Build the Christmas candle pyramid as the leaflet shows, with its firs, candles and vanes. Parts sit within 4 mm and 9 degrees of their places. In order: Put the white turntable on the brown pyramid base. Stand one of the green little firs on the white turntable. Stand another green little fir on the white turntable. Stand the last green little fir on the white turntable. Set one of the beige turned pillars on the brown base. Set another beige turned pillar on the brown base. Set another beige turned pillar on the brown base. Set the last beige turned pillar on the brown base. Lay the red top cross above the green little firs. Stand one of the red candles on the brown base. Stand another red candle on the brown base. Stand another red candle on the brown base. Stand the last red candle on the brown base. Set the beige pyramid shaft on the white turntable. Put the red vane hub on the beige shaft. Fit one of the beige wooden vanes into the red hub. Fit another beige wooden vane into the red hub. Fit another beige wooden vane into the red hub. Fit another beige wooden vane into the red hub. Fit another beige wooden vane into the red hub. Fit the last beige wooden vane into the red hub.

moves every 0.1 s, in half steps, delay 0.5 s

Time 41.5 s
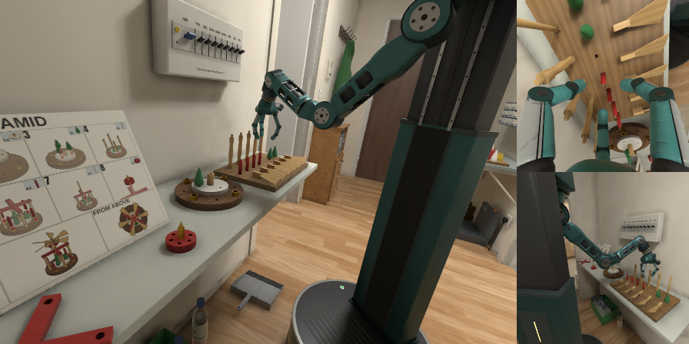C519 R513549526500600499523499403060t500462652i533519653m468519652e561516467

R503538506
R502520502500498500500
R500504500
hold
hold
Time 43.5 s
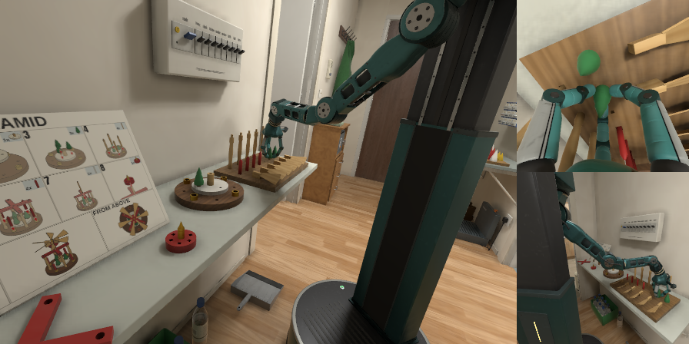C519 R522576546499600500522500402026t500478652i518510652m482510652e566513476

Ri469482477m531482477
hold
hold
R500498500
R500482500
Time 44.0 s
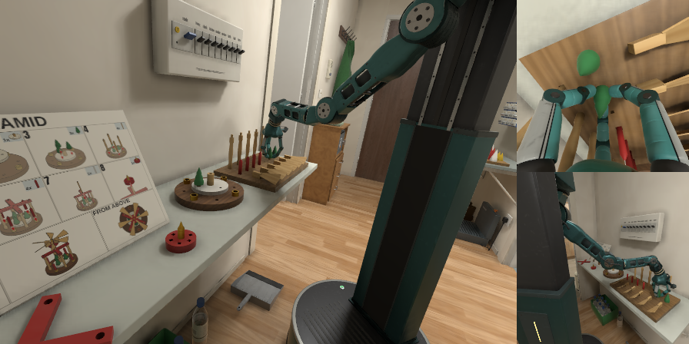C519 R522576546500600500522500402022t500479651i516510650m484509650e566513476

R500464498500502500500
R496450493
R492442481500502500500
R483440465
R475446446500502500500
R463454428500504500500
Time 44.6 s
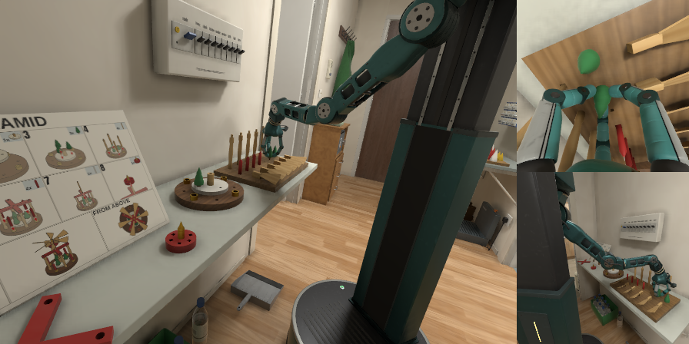C519 R522574546499600500522501402022t500479651i516509650m484509650e566513476

R455462415
R453470416498502498500
R456480419498502498500
R456486419
R451488416
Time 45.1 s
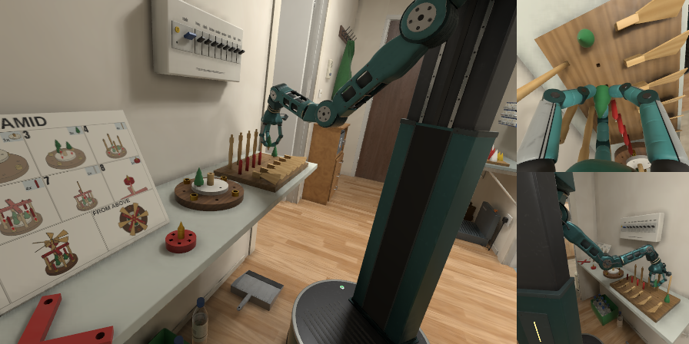C519 R518560537499600501520501402022t500479651i516509650m484509650e565516471

R447490408
R447492405500502500500
R446494403
R445494405
R444494403498502498500
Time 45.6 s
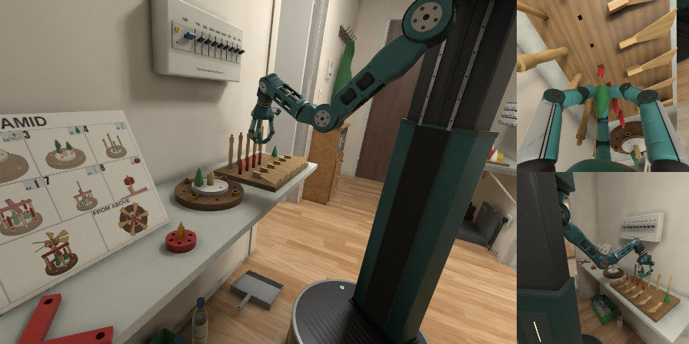C519 R506553515499600501518501402022t500479651i516509650m484509650e560518461

R446494403
R446494403
R445496405
R445500405
R445504405498502500500
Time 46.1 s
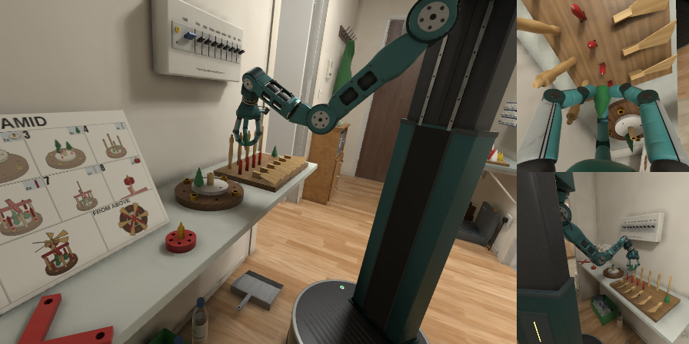C519 R491551490499600501517501401022t500479651i516509650m484509650e553518450

R447516408
R453530416
R466550439
R481562465
R493558487
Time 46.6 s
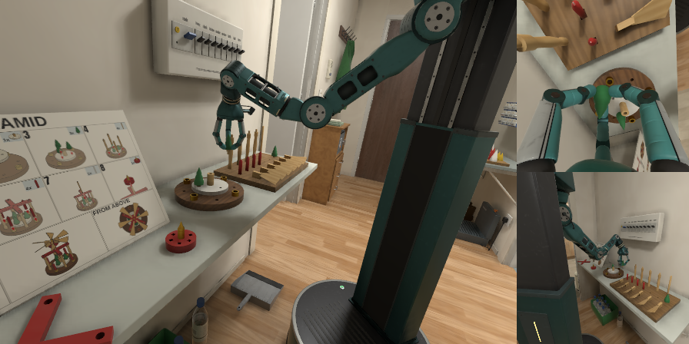C519 R478551468500600501516501401022t500479651i516509650m484509650e543513439

R497542496
R498522500
hold
R500500500
hold
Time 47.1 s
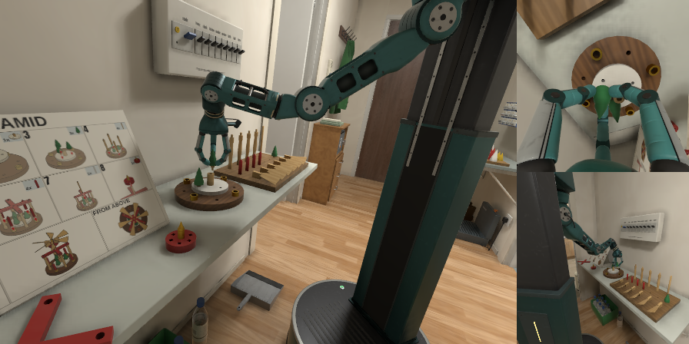C519 R468560449500600500515500401022t500479651i516509650m484509650e536507430

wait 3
R500500502
hold
hold
R500498500
hold
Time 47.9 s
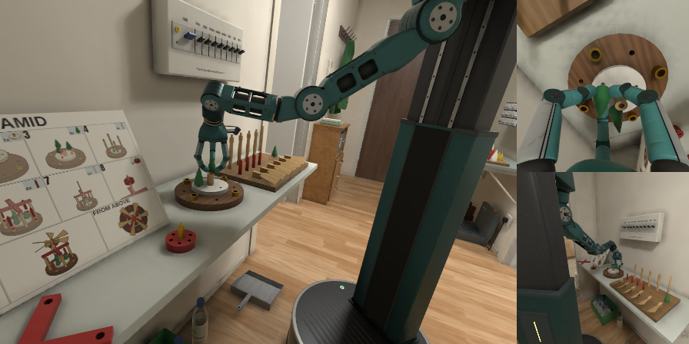C519 R468566449500600500515500401022t500479651i516509650m484509650e536507430

R500504498504500501500
R501512496511500504500
R503516493513500506500
R503514495
R502514500
R500512500
R498510500
hold
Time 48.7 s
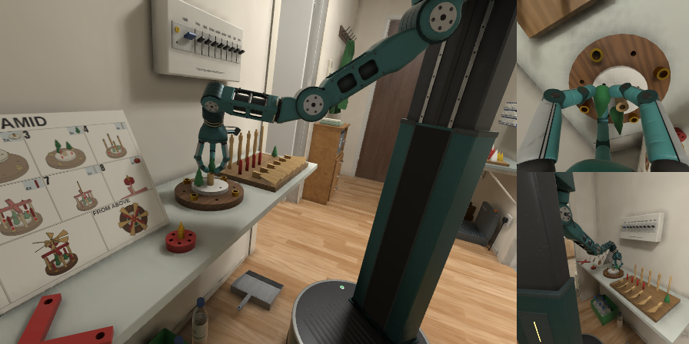C519 R468567449499600503515503401022t500479651i516509650m484509650e537507429

hold
hold
R502504500t500513494i483491491m517491491
R502508502t500501500i499500500m501500500
R500508500t500499500i501500500m499500500
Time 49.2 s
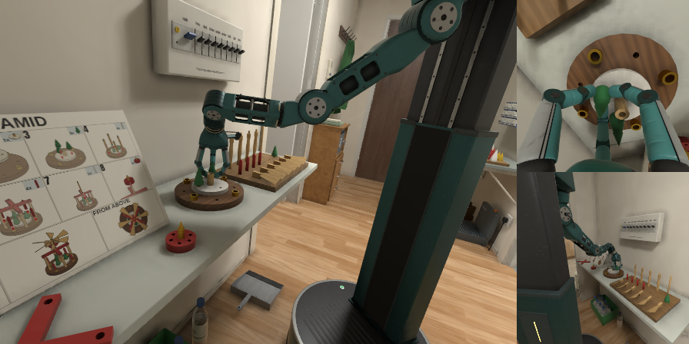C519 R468571448497600507515507401022t500479651i516509650m484509650e538508428

Rt500499500i501501500m499501500
Rt500498499i501501499m499501499
Rt500498499i502501499m498501499
Rt500490500i509505500m490506500
R500496500t500486501i514508501m486508501
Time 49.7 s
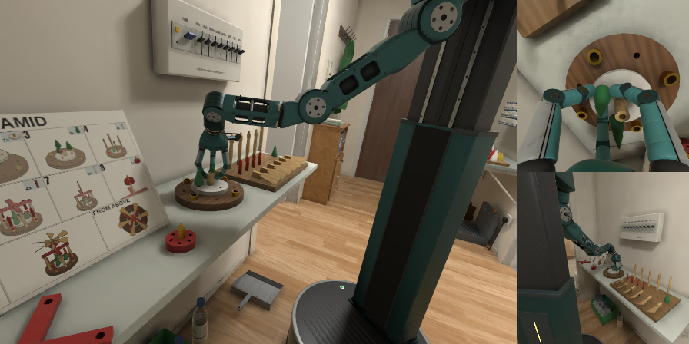C519 R468572448497600507515507401025t500478651i518510651m483510651e538509428

R500482500i512507502m488507502
R500466500t500494501
R502454502
R503450504
R509446513
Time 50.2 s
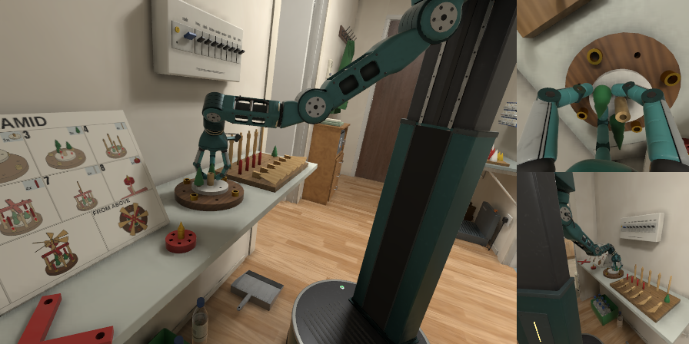C519 R468572448497600507515507401038t500471651i523513651m477513651e538508428

R516444528
R530452549
R542466569
R551478584498498498500
R555486591
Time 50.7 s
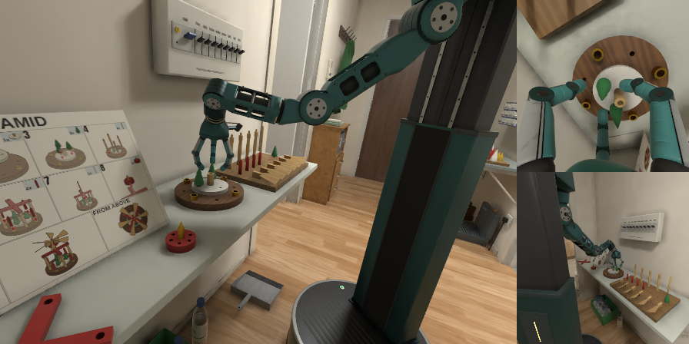C519 R468562449497600507515507401059t500462652i533519652m468519652e538509428

R555490595
R555494595500498498500
R553494595
R553496595500498498500
R553496595500496500500
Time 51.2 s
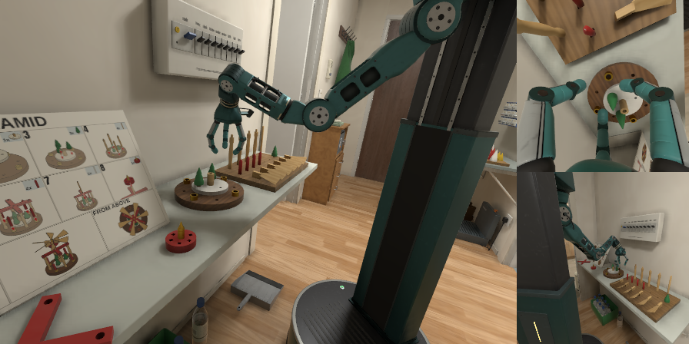C519 R478552465497600506516506401059t500462652i533519652m468519652e544514435

R553498595498496500500
R552496598498496498500
R550494598500496498500
R552496596500496500500
R552498596500496500500
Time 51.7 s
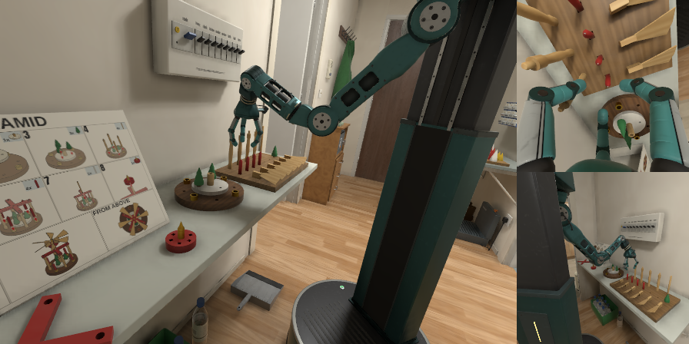C519 R492550490498600504517505402059t500462652i533519652m468519652e552519446

R552496598500496500500
R552496598500496500500
R552498598500496500500
R552500596500496498500
R550504596500494498500
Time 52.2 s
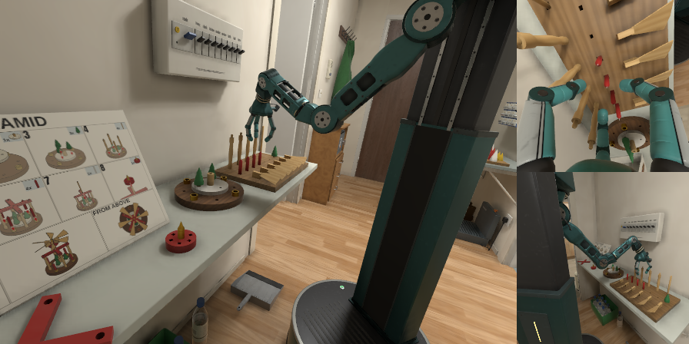C519 R505549513498600503521503402059t500462652i533519652m468519652e559519459

R547510595500494500500
R541528584500494500500
R532546567500494500500
R520552541
R507546517
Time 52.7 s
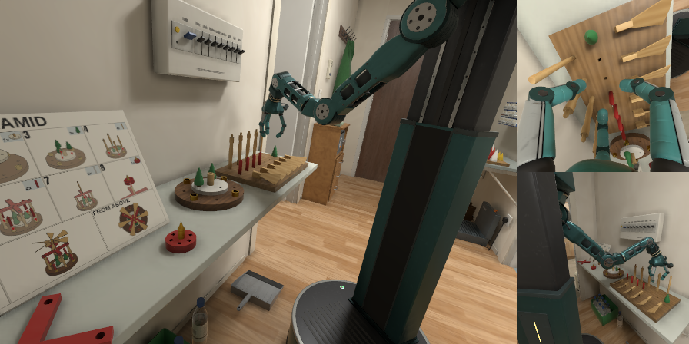C519 R520549541500600501525501403059t500462652i533519652m468519652e564514473

R500528502
R500510498500500500500
hold
hold
R500522500t500502500i498499500m502499500
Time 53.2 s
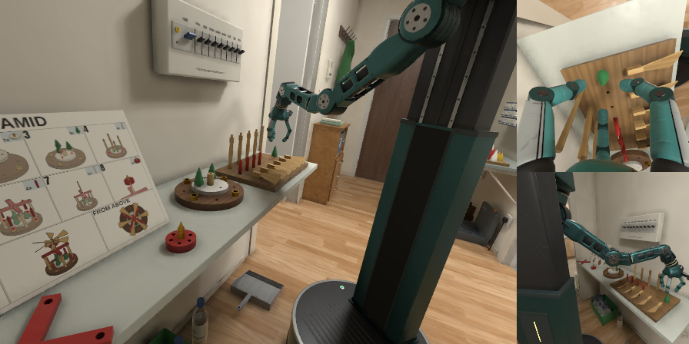C519 R529559558500600500530500405059t500462652i533519652m468519652e568506485

R500542500t500508500i493496500m507496500
R500552500t500512500i490494500m510494500
R500548500t500512500i490494500m510494500
R500546500t500512500i490494500m511494500
R500540500t500504499i495497498m505497498
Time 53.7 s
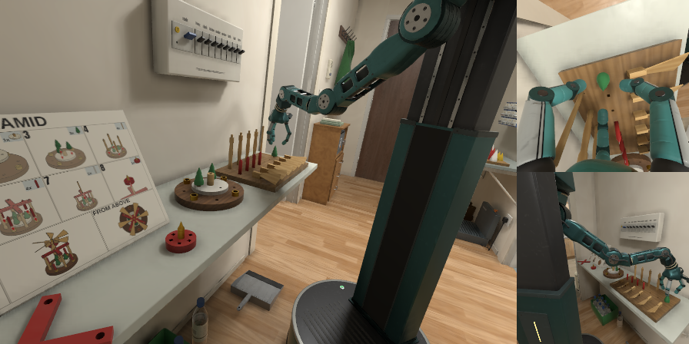C519 R529561558500600500530500405059t500462652i533519652m468519652e568506485

R500524500t500513495i483490492m517490492
Rt500502500i497498500m502499500
Rt500507498i492495497m509495497
Rt500516492i479488488m521488488
Rt500524486i470483479m530483478
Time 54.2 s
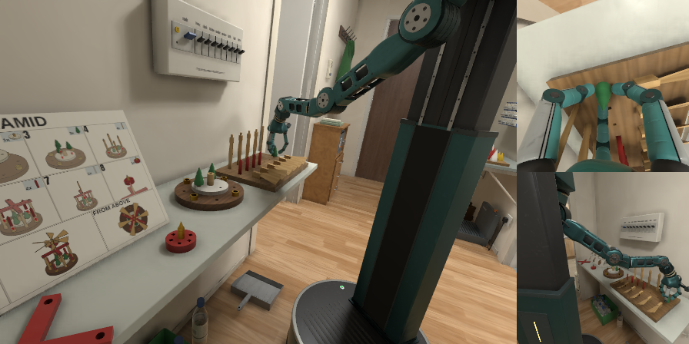C519 R529574558500600500530500405029t500478652i520512652m480511653e568505485

Rt500521489i474485483m526485482
Rt500519490i476486485m524486484
Ri477487485m523486485
Rt500518491i477487486
Rm523487486
hold
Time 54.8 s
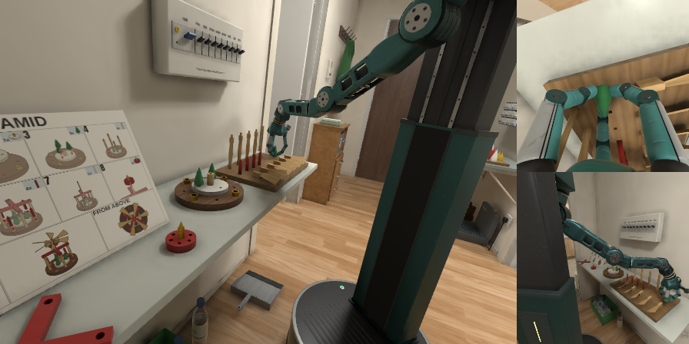C519 R529576558500600500530500405022t500481651i517510651m484509651e567505486

R500498500
R500484500t500517491i478487486
R500466498
R496452489
R491448473
R482450449500502500500
R473458424500504500500
R467468407500504498500
R463476397498504498500
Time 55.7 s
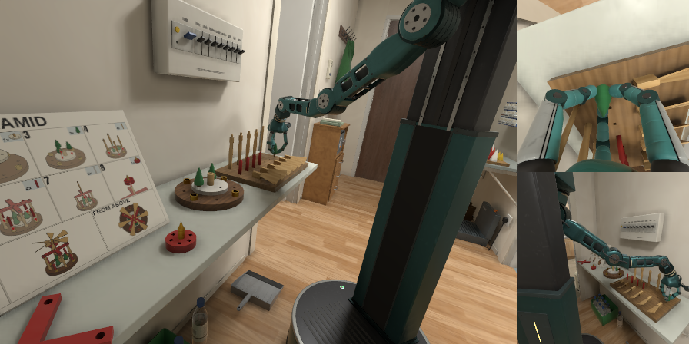C519 R529571558500600500530500405022t500481651i517510651m484510651e568506485

R463482393498504498500
R463486393500504498500
R461490396500504498500
R459490398498504498500
R458492398498504500500
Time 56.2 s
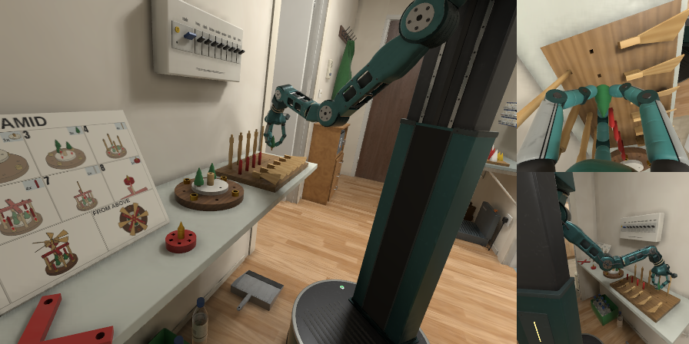C519 R522560541500600501528501404022t500481651i517510651m484510651e567515474

R457492396498504500500
R455492395500504498500
R453494395500504498500
R453494395
R453494395498504500500
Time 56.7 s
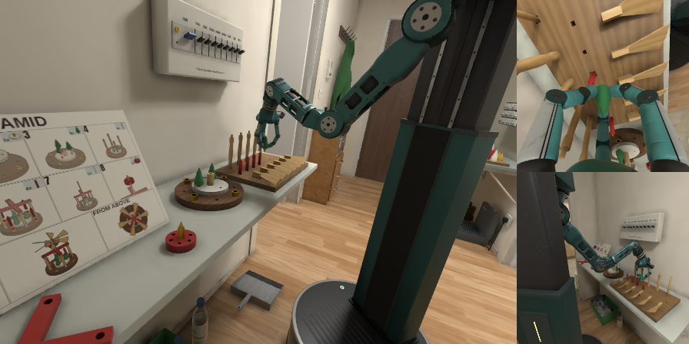C519 R512557514500600501524501403022t500481651i517510651m484509651e565523459

R453492397498504500500
R455492397500504500500
R455494397500504500500
R453494395500504500500
R453496395498504498500
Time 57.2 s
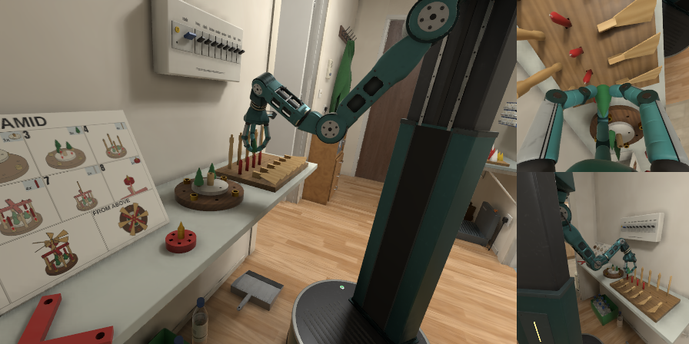C519 R501555489501600501521501402022t500481651i517510651m484509651e560524447

R453498395498504498500
R456508399500504500500
R459520406
R470538430500502500500
R482550459
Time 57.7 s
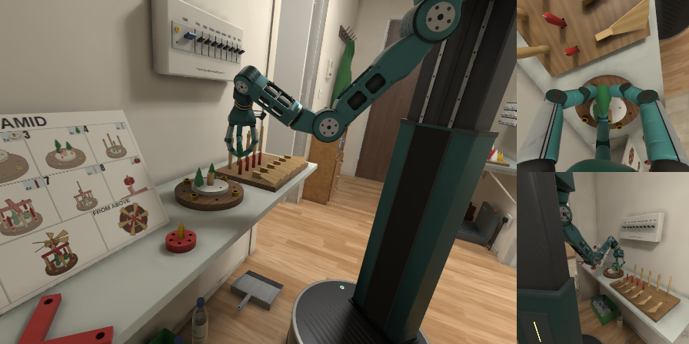C519 R489553462500600502517501402022t500481651i517510651m484510651e552521435

R493552483
R497542494
R500524500
hold
hold
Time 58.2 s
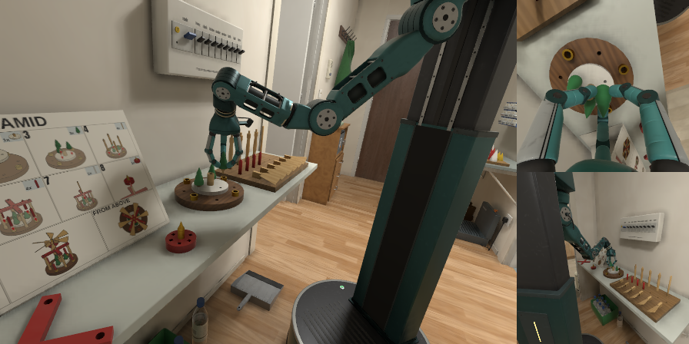C519 R478559436501600502514502401022t500481651i517510651m484510651e544515424

hold
R500510500
R498520500
R500522498
R500516498
hold
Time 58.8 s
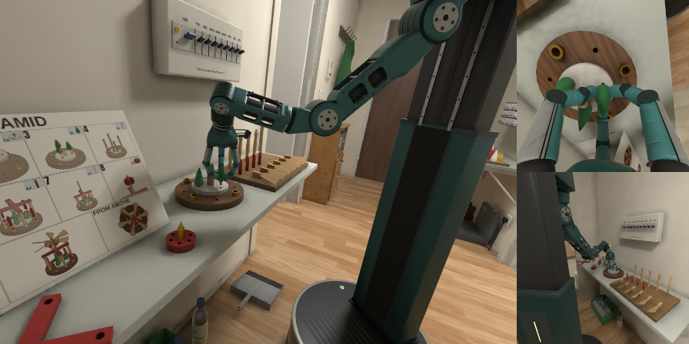C519 R477566435501600501514501401022t500481651i517510651m484510651e544515423

R500502500
hold
hold
R500504500t500509496i488493494m512493494
R500508500t500499500i499500500m501500500
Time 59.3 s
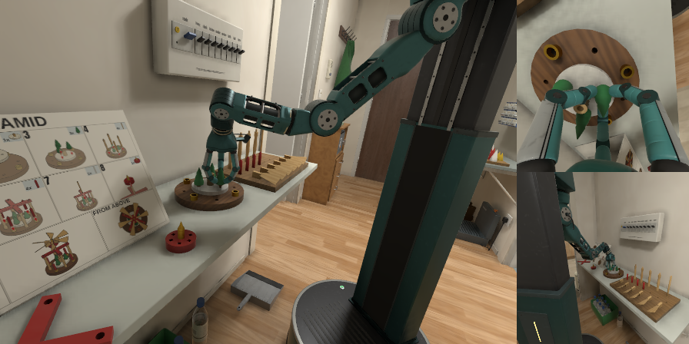C519 R477570435501600501514501401022t500481651i517510651m484509651e544515423

Ri501500500m499500500
Rt500499500i501501500m499501500
Rt500499500i501501500m499501500
Rt500498500i502501500m498501500
Rt500490500i508505500m491505500
R500498500t500485500i513508500m487508500
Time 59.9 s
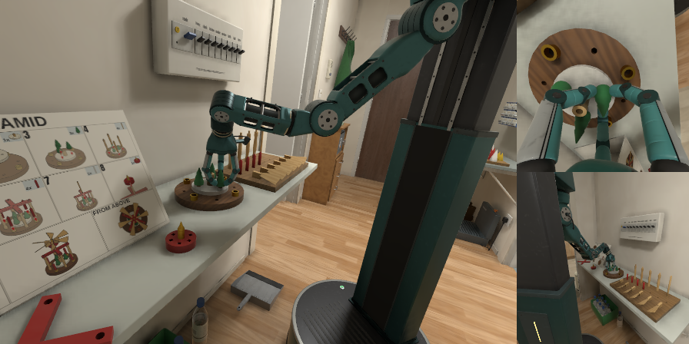C519 R477571435501600501514501401023t500480651i518510651m483510652e545515423

R500482500t500486501
R500464500i508504501m492505501
R500452500
R500452500
R500454500
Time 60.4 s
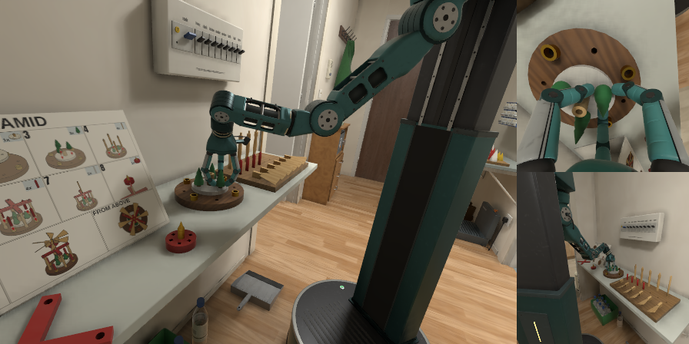C519 R477571435501600501514501401037t500473652i523513652m477513652e545515423

R500462500
R500476500
hold
hold
hold
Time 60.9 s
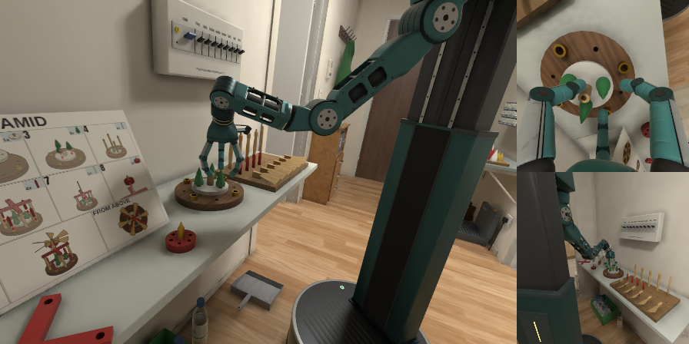C519 R477561435501600501514501401060t500462653i533519653m467519653e544515423

R503486526500494500500t500505500i495497500m505497500
R505470554500488500500
R508456580500482502500t500505500
R510448594498478502500t500503499i496498499m504498499
R511444600500476502500t500511497i487492495m514492495
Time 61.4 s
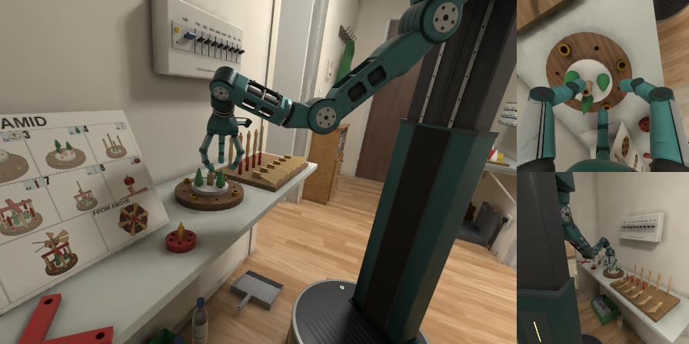C519 R477557435501600501514501401060t500462653i533519653m467519653e543514422

R510444602500476502500t500503499i496498499m504498499
R510444602500474502500t500508498i490494497m510494497
R510444602500474502500t500496502i505503503m494503503
R508446602502476502500i505503502m495503502
R506452603502476500500
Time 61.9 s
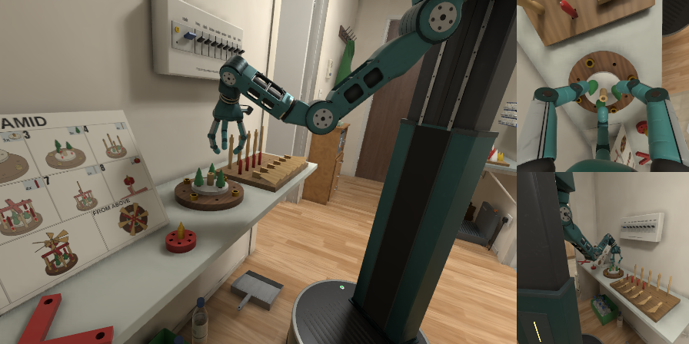C519 R479547452500600501528501404047t500468652i527516652m473516652e545515430

R499468598500478500500
R493488589498482500500
R488516565498486498500
R486538543500492498500
R490550522500496498500
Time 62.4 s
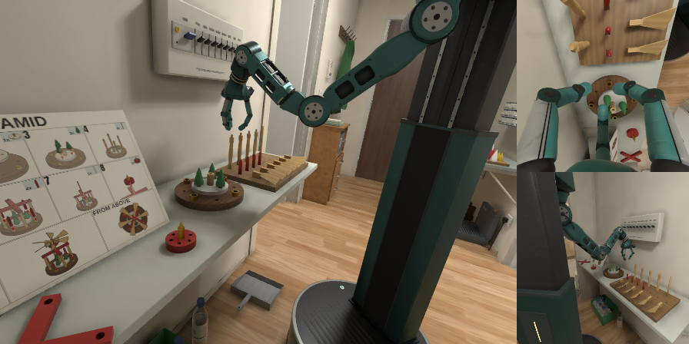C519 R481533479498600501549502413040t500471652i524514652m476514652e544513445

R494548509
R498530500
hold
R500502500
hold
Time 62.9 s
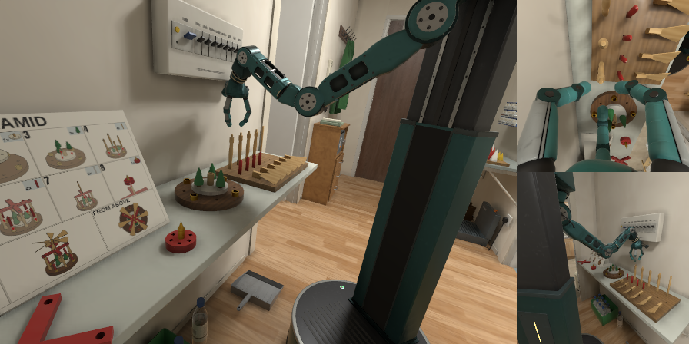C519 R479535497500600499560500420043t500470653i526515652m474515652e543507457

hold
R500520498t500503500i498499500m502499500
R502540498t500509500i493496500m507496500
R502550498t500512500i490494500m510494500
R500542500t500513500i490494500m510494500
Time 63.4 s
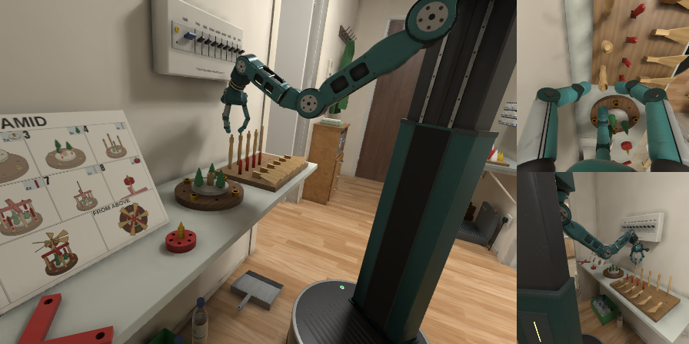C519 R479541498500600499560500420043t500470653i526515652m474515652e544508457

R500526498t500506500i491495500m506496500
R500510500t500505500i495497500m505497500
R500500500t500503499i497498499m503498499
Rt500509496i491495494m510494494
Rt500514493i484491490m517490490
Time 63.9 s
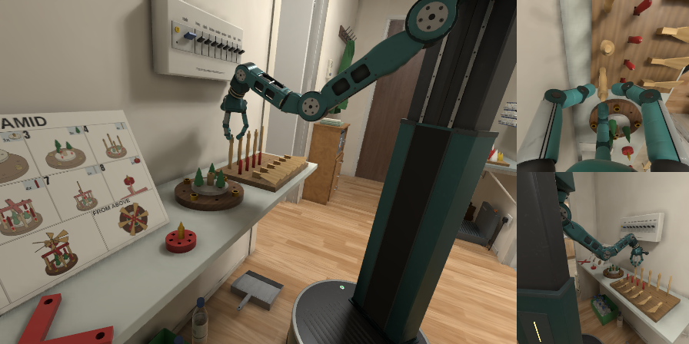C519 R479547497500600499560499420030t500478653i521512653m479512653e546510456

Rt500512494i486492491m515491491
hold
hold
hold
hold
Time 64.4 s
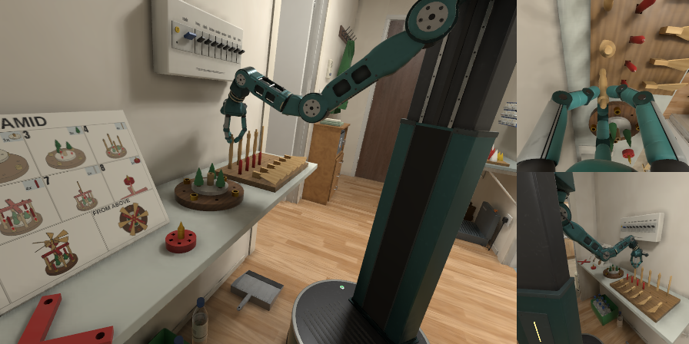C519 R479551497500600499560500420013t500486652i513507652m487508652e546511455

hold
R500496500
R500482500
R500464498
R499446494502498502500
R499436486
R499434465500498502500
R497436444500496502500
R488450419502492502500t500512493m515492491
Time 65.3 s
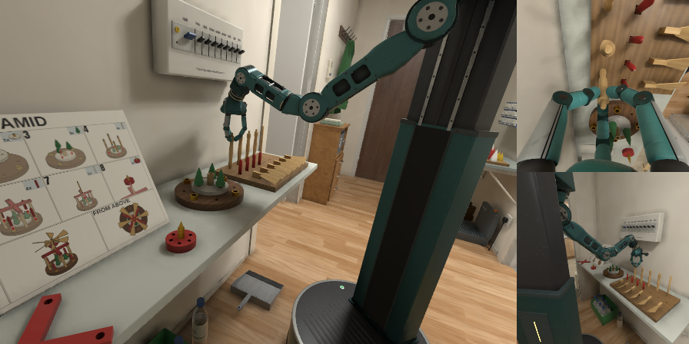C519 R479548497500600500560500420012t500486652i512507651m487508652e546511456

R479466402502492502500
R469478394500492500500
R461480396500492500500t500513493i485492491m517491490
R456482399500492500500t500515492i483490489m519490488
R456484399498490498500t500516492i482490489m520489488
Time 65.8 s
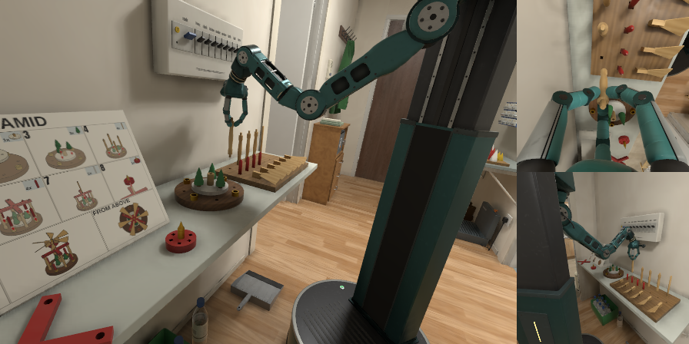C519 R478534491498600501562502421012t500486652i512507651m487508652e543509453

R454486399498490498500
R450490400500492500500m520489488
R446498403500492500500
R445508409498492498500t500515492i483491490m519490488
R451528428498494498500
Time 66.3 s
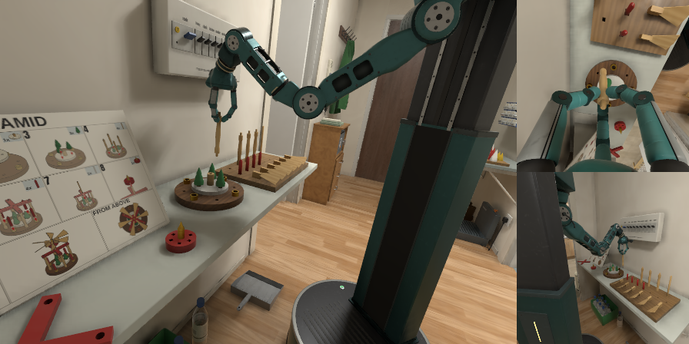C519 R468527462497600502568504427012t500487652i512507651m487507652e537507440

R459546449498496498500t500514493i484491491m518490489
R474564471498498498500
R485572485
R493564495
R498546498i485492491m517491490
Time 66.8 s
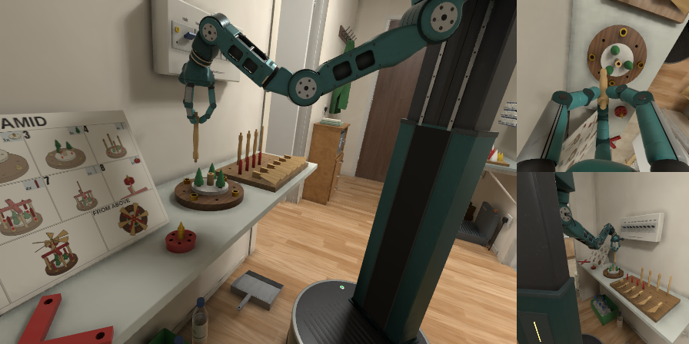C519 R455526437499600501574501432012t500487652i512507651m487507652e529497427

R500524502t500513493m517491490
R500510502i485492492m517491490
Ri486492492m517491490
hold
R500500500
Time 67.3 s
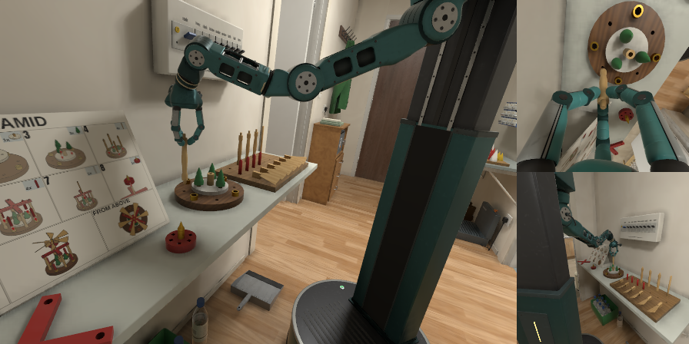C519 R450542431500600500575500433012t500487652i512507651m487507652e528494423

R500510500
R498520500
R498522500m517492490
R498516500m517492490
R500510500m517492490
Rm517492490
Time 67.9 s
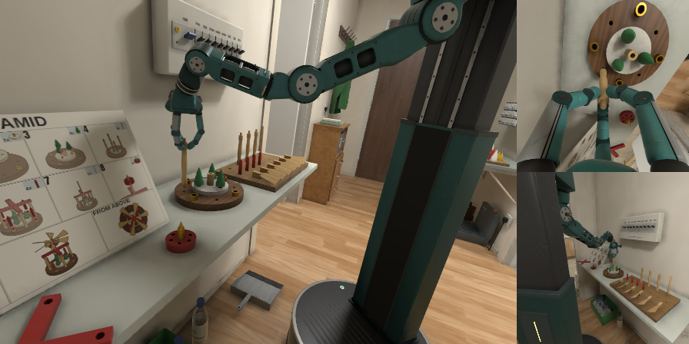C519 R450544431500600500574500433012t500487652i512507651m487508652e528495423

Rm517492490
Rm517492490
Rt500510495i489494494m513494493
R500506500t500503498i496498498m505498498
R500510500t500499500i501500500m499500500
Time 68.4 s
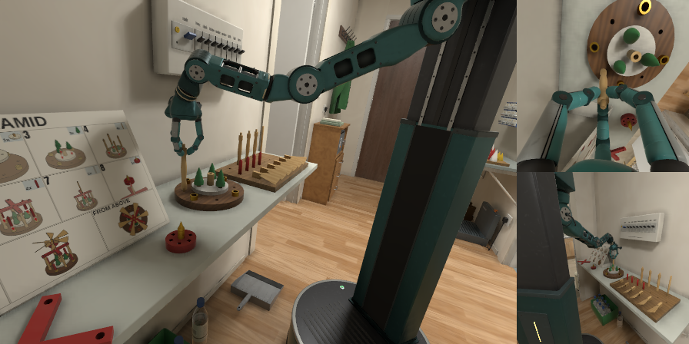C519 R449549431500600500574500433012t500487652i512507651m487508652e528496423

R500508500t500499500i501501500
Rt500499500i502501500m499501500
R500500500t500498500i502501500m498501500
Rt500493500i505503500m495503500
Rt500488500i510506500m490506500
R500496500t500488500i510506500m490506500
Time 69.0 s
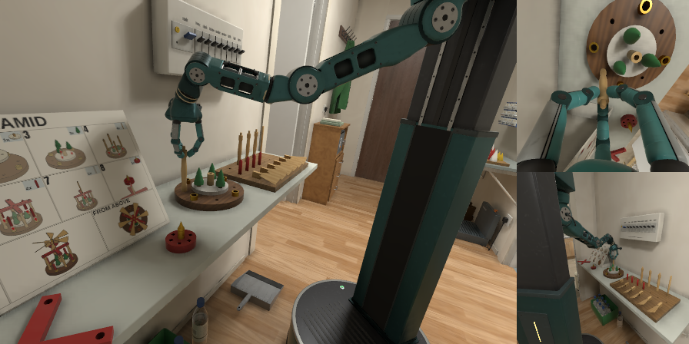C519 R449550431500600500574500433015t500485652i514508652m486508652e529496423

R500476500t500492500
R502454502
R509436513
R518432527500502500500
R529440553500506500500
